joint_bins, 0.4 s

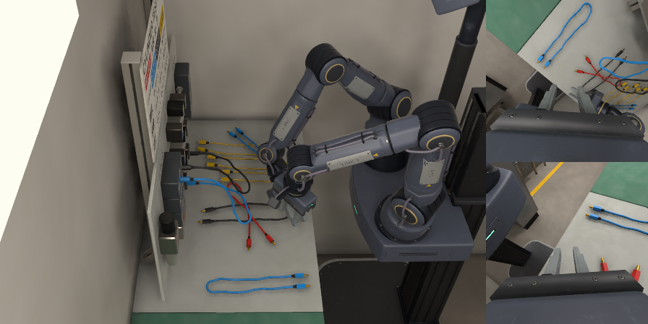R joints -37 59 -21 100 -123 -56 39, 358 103 67, -37 60 -71, 85 52 -1, 23. L joints -42 11 -44 107 -5 62 41, 405 226 246, 6 -14 -99, 65 -74 15, 40. Torso joints 570. Base. Camera 554 1254 1466, -2 -71 -71, -100 2 0

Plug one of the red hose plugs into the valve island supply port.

148 158 120 57 114 90 149 54 146 128 120 139 141 132 122 92 128 128 128 128
